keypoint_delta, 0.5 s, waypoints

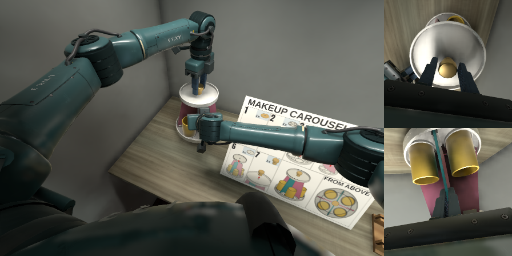R 33 445 460, -8 57 82, -99 0 -10, 4. L 27 362 527, 0 100 0, 55 0 83, 41. Base. Head 19 48. Camera 585, 0 74 67, 100 0 0

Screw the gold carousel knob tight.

R500500500495500499504500500 L500500500495500488504500512 E501500
